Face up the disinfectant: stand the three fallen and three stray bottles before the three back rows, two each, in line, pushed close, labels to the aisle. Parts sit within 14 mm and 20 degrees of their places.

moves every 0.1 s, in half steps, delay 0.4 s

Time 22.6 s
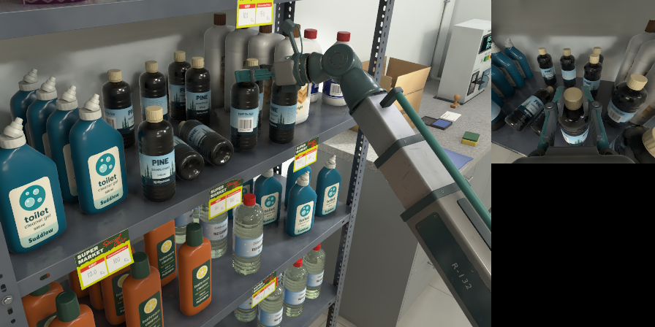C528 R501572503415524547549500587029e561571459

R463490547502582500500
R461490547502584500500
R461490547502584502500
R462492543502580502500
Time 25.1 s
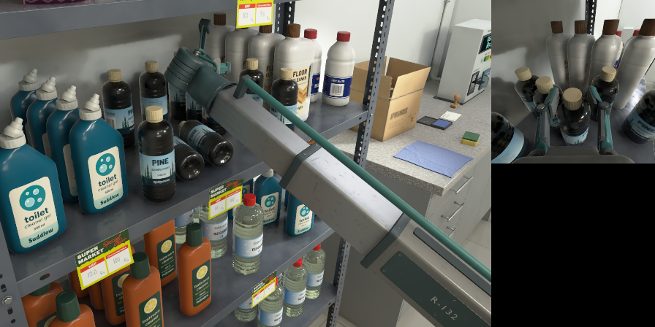C528 R483574526519522596598500480050e491572458

R490496449498496500500
R483498432494492503506
R474512419483480507500
R467528410471468511520
R460546407461456510500
R459556410455448509518
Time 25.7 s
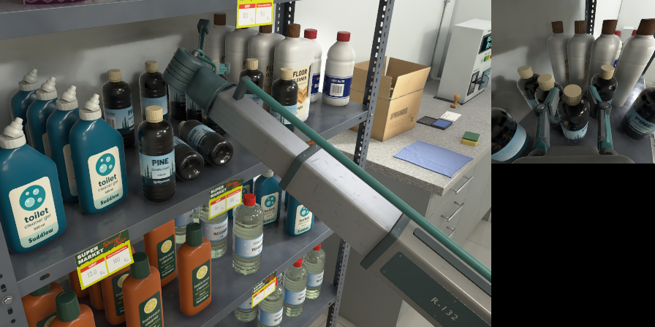C528 R482574522519523596598500481050e490571455

R457562412451442508500
R455564414450440506500
R455562414450438502500
R458562416451438498500
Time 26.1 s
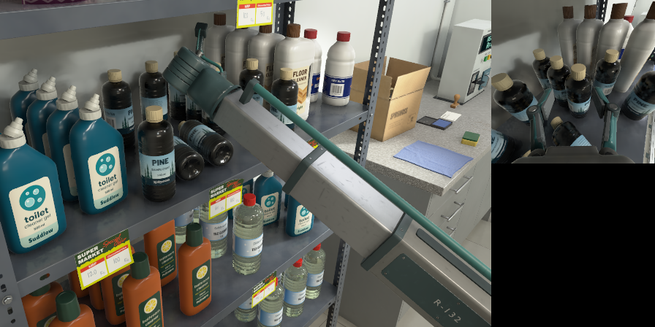C528 R478577509504534594600503494070e494569444

R460560419452440494500
R466556427456444491500
R470546440464452490500
R478536453472462492500
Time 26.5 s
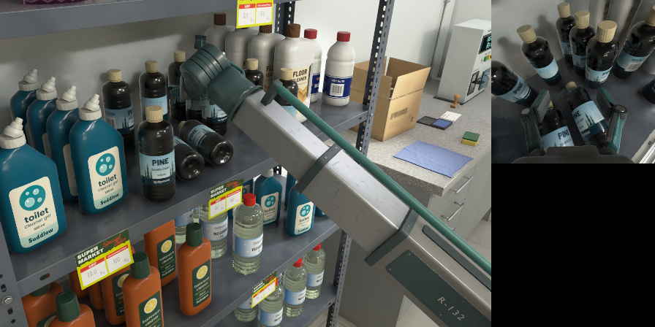C528 R471587495476557579597508523080e503567439

R485522470481476495500
hold
hold
hold
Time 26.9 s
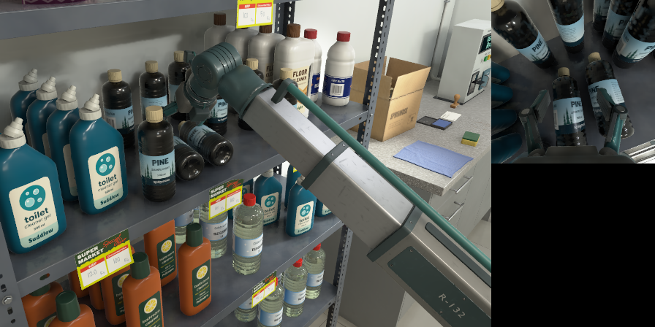C528 R465596484458574553586513549080e507566441

hold
R497504505491498493500
R494508511480496487500
R489518518466494477500
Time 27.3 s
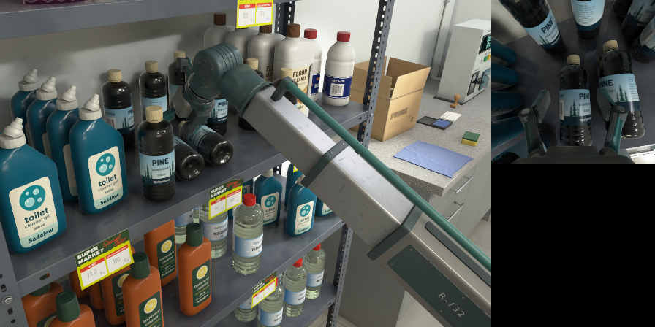C528 R463599480455579542581516556080e507566443

R485524521455492471500
R481532519448490466500
R481534517448488466500
R484534515452490469500
